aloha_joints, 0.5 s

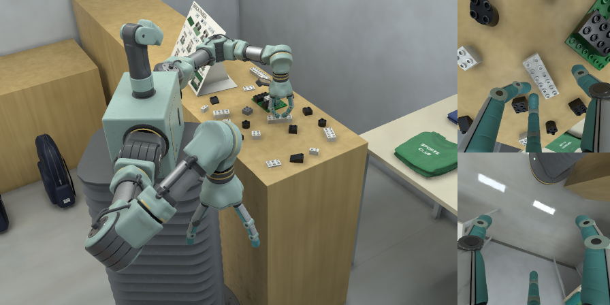R joints 170 81 -131 117 -135 164 118, 277 -441 1246, 0 0 -100, 89 46 0, 142, tips 0 -82 147, 71 41 147, -71 41 147. L joints 66 71 -64 107 -136 117 91, 428 424 999, 0 0 -100, -12 99 0, 53, tips 0 76 147, 12 -7 147, -12 -7 147. Torso joints 435. Base. Camera 371 -1242 2048, -7 80 -59, 100 5 -5
[1.156, 1.241, -1.118, 1.866, -2.366, 2.037, 1.594, 0.37, 0.000, 0.076, 0.147, 0.012, -0.007, 0.147, -0.012, -0.007, 0.147, 2.973, 1.405, -2.293, 2.046, -2.361, 2.864, 2.054, 1.00, 0.000, -0.082, 0.147, 0.071, 0.041, 0.147, -0.071, 0.041, 0.147, 0.435, 0.000, 0.000, 0.000]

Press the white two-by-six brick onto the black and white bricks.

[1.156, 1.242, -1.118, 1.866, -2.365, 2.037, 1.594, 0.21, 0.000, 0.045, 0.147, 0.010, -0.006, 0.146, -0.010, -0.006, 0.146, 2.973, 1.405, -2.293, 2.046, -2.361, 2.864, 2.054, 1.00, 0.000, -0.082, 0.147, 0.071, 0.041, 0.147, -0.071, 0.041, 0.147, 0.435, 0.000, 0.000, 0.000]
